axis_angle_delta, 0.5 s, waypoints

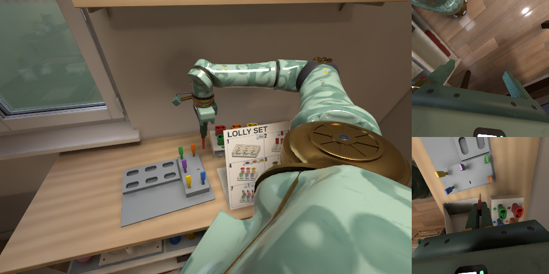R 382 -439 1013, 0 1 -100, 78 -63 -1, 7. L 323 430 799, 0 0 -100, 0 100 0, 110. Base. Head -54 43. Camera 102 -67 1415, 43 -60 -68, -81 -58 0

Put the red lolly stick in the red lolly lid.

right position: 2.1 -13.3 3.1; rotation: -0.04 -0.02 -1.00 7.5; gripper: 0.0
left position: 0.0 0.0 0.0
base: 0.0 0.0 0.0
head: 0.1 0.0
